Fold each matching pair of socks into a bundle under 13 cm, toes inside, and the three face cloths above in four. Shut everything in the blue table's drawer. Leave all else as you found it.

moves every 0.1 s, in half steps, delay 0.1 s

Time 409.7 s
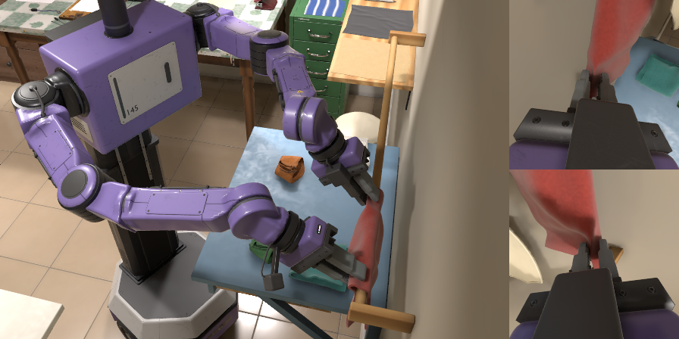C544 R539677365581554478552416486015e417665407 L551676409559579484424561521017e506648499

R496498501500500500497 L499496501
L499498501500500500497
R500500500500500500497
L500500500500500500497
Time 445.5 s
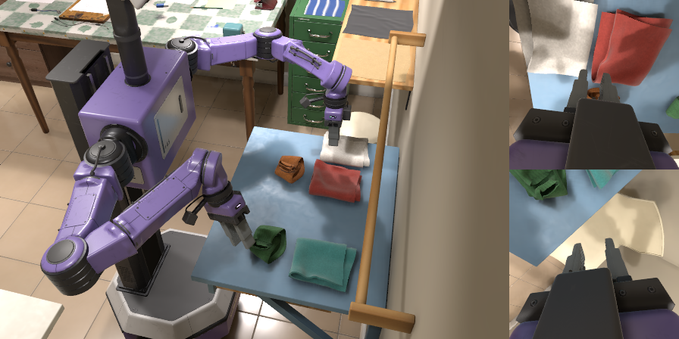C544 R487734427535590472570455444034e405695387 L554746531504599488474490404022e507703607

B461500500
B450500500
B442500500
B438500500
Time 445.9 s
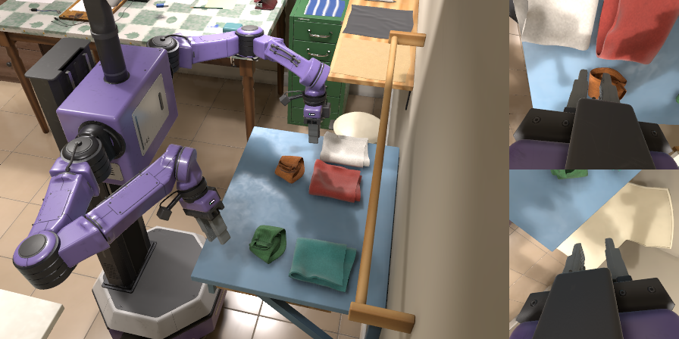C544 R469733431535589472570455444034e391695391 L537746535504599488474490404022e492703610

B437500500
B439500500
B444500500
B453500500
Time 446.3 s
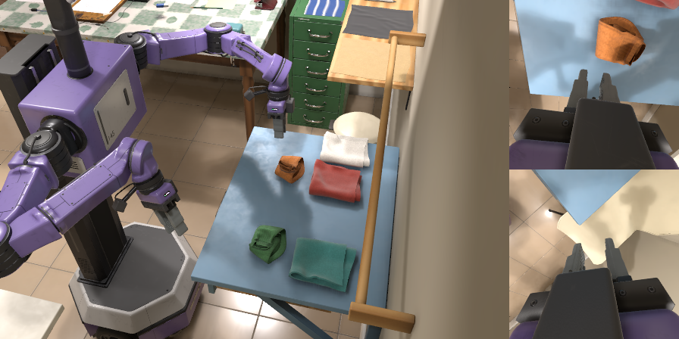C544 R443733438535589472570455444034e365695398 L511746542504599488474490404022e467703617

B465500500
B478500500
hold
hold
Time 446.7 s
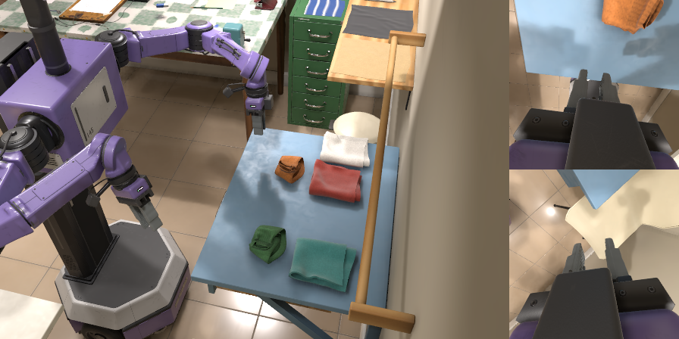C544 R430733442535589472570455444034e350695402 L498745545504599488474490404022e451703621

B500500500
R502506499 L500506500
R496518501e500518500 L496516501e500518500
R496536501e498536501 L498536501e500536500
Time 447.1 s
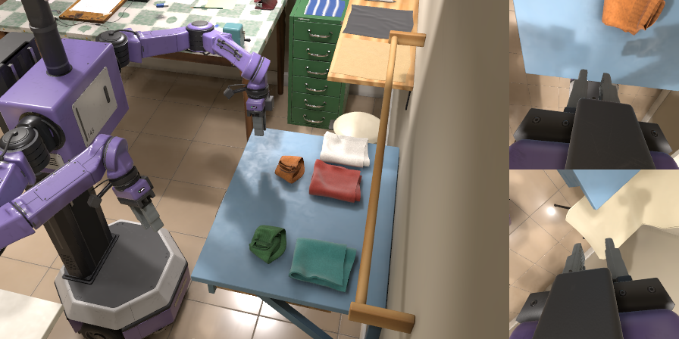C544 R431734442535589472570455444034e349695402 L498746545504599488474490404022e451703621

R502554499e498552501 L502556499e500552500
R504560499e500556500 L502562499e500556500
R500558500e500556500 L500556500e500556500
R498546501e500552500 L498546501e500552500
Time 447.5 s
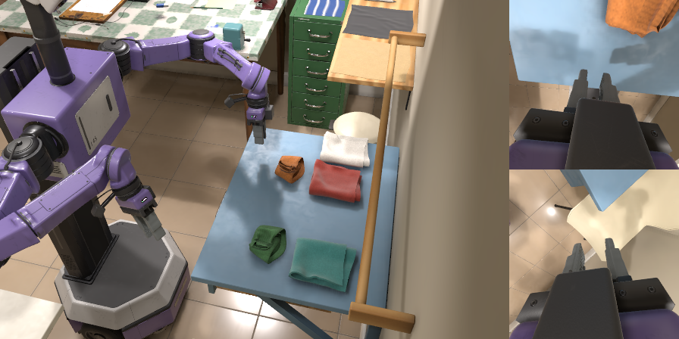C544 R431743442535589472570455444034e349702402 L498756545504599488474490404022e451711621

R498528501e500538500 L500528500e500536500
R500512500
hold
hold
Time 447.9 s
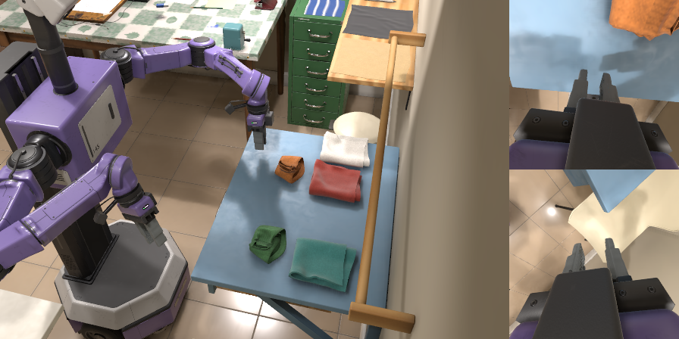C544 R431748442535589472570455444034e349710402 L499761545504599488474490404022e451718621

hold
hold
R503502503
R510502516499498498500
R518504530499494498500
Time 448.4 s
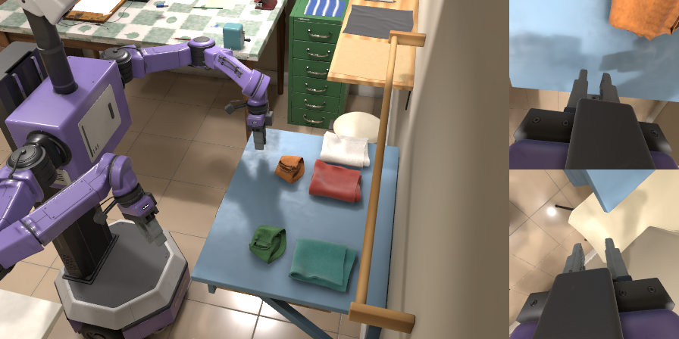C544 R431748442535589472570455444034e349710402 L498761545504599488474490404022e451718621

R528506544498492499500
R537506552498490499500
R541508560499490496500
R541508561499488496500
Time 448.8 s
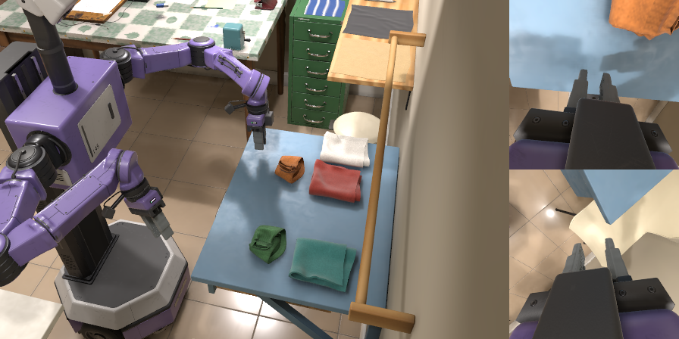C544 R435749448537589472572454448034e359709402 L498761545504599488474490404022e451718621

R542508565499488496500e584504519
R542508565499488496500
R541510568499488496500
R538512564497488495500
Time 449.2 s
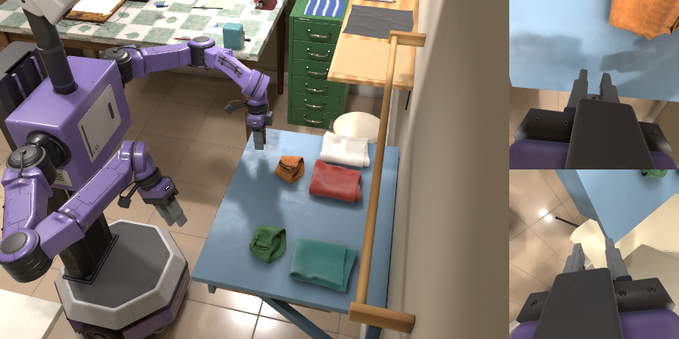C544 R443751460540588474574452453034e373709405 L498761545504599488474490404022e451718621

R532512564497488495500
R527512561498488494500e557508526
R520516559498490492500e553510529
R517520557498490492500e548516526
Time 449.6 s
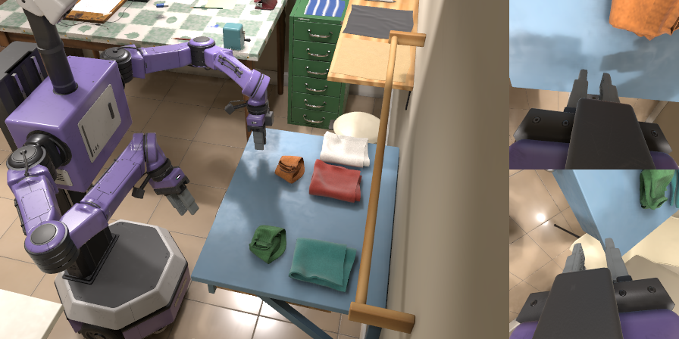C544 R449753471544586476576449459034e386709410 L498761545504599488474490404022e451718621

R515528556495490491500e549516528
R515534556495490489500e546522531 Le500500500
R513542557494490487500e544528532
R514546558494490485500
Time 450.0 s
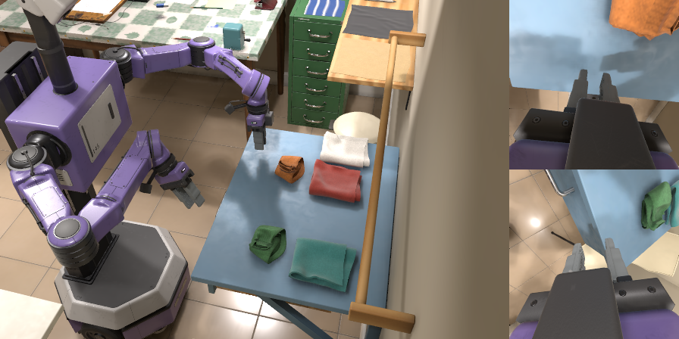C544 R452758482550583476575444465034e395712416 L498761545504599488474490404022e451718621

R513550557494490485500
R513552557496488485500
R514554552496488485500e534538541
R511554551496490485500e532542541
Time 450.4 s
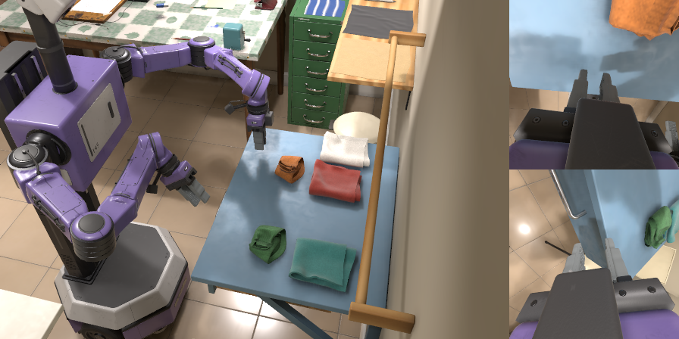C544 R455766492559577477572437472034e403717423 L498761545504599488474490404022e451717621

R510552547496492485500e528544542
R510550545496492485500
R509546541496492485500
R510542537496492486500
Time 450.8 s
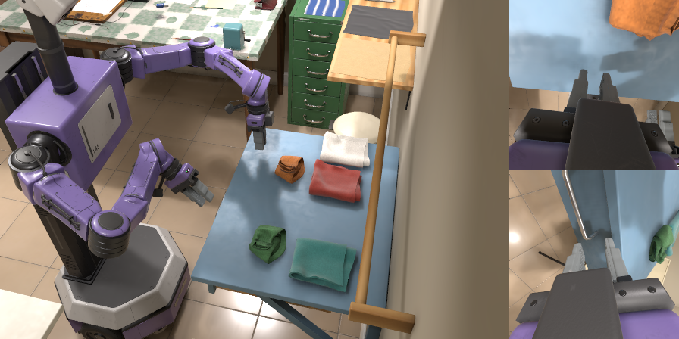C544 R457776501567571478567429478034e409725431 L499761545504599488474490404022e451718621

R508536531497494488500
R507528525498494492500
R502518516498496494500
hold
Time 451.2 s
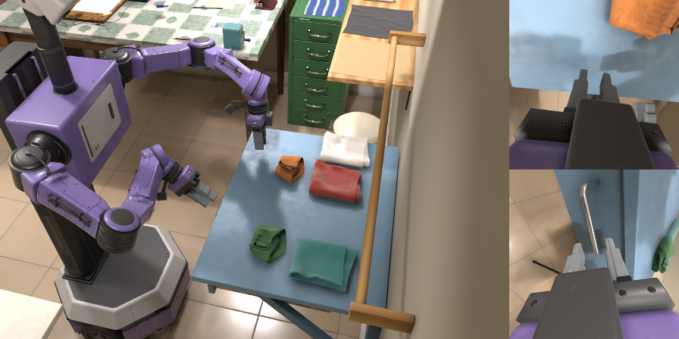C544 R459783507573565479562424482034e412729436 L498761545504599488474490404022e451718621

hold
hold
R510506497
R517512495500500500496e498506499
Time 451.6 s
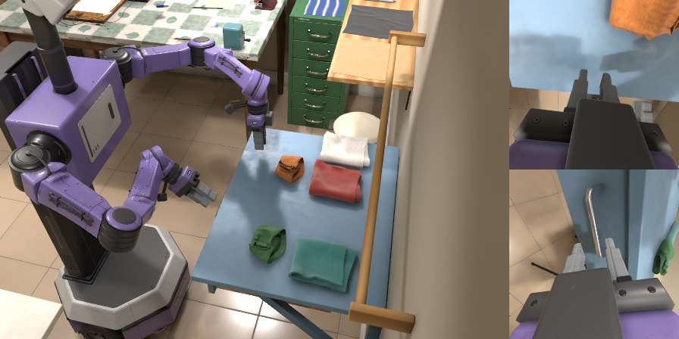C544 R459784508574564480562423483034e412729437 L498761545504599488474490404022e451718621

R527518493
R528522490500500500497
R530524490500500500500
R529524492
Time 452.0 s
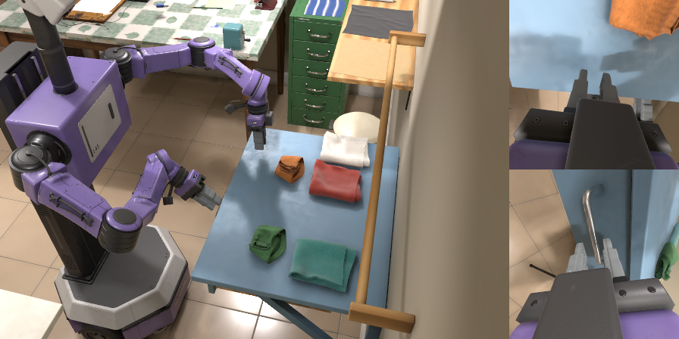C544 R463787506574564479562423483028e412730437 L498761545504599488474490404022e451718621

R525520493
R521516494
R514510496
R506504498
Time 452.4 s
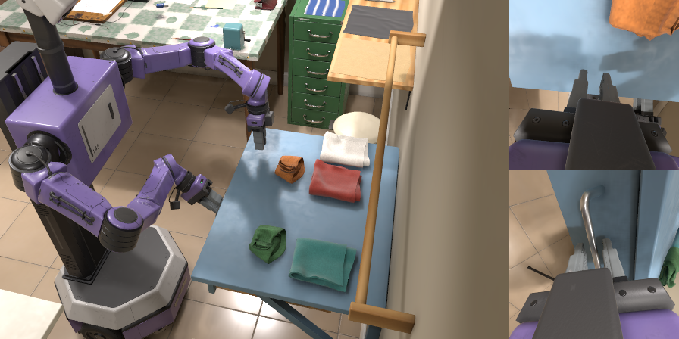C544 R468791505574564479562423483028e412730438 L498761545504599488474490404022e451718621

hold
hold
R500500500500500500494
hold
R500500500500500500494
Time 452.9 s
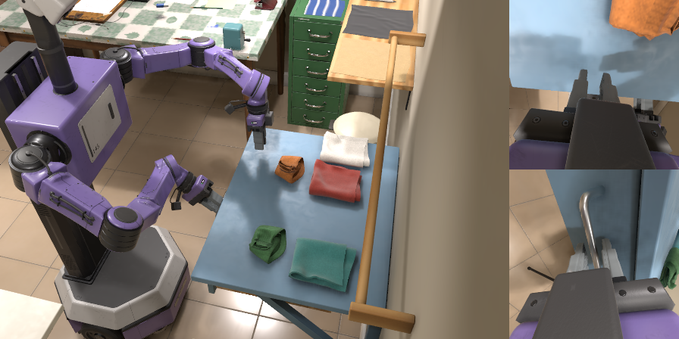C544 R468791505574564479562423483022e412730438 L498761545504599488474490404022e451718621

hold
R498500501500500500495
hold
R498500501500500500497
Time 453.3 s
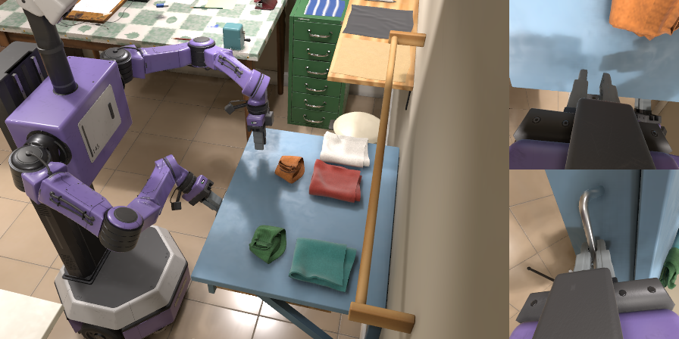C544 R469791505574564479562423483011e412730438 L498761545504599488474490404022e451718621

hold
hold
hold
R498502501501500502497
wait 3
R490502503
R485502504e495510497
